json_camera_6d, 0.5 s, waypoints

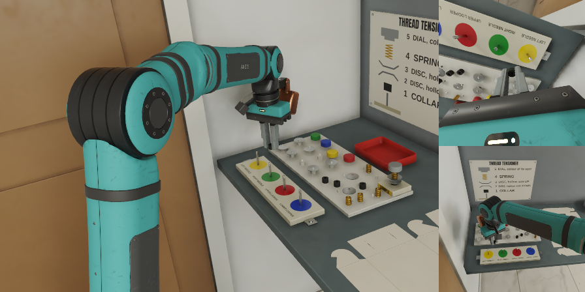R 140 -6 1157, 14 89 43, -76 -18 62, 15. Camera 600, -14 -89 -43
{"arm": {"position": [0.140, -0.006, 1.157], "rotation": [-0.633, 0.416, -0.652, -0.761, -0.183, 0.622], "gripper": 0.015}}

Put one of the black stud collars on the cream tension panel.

{"arm": {"position": [0.102, -0.001, 1.183], "rotation": [-0.634, 0.415, -0.653, -0.762, -0.188, 0.620], "gripper": 0.009}}
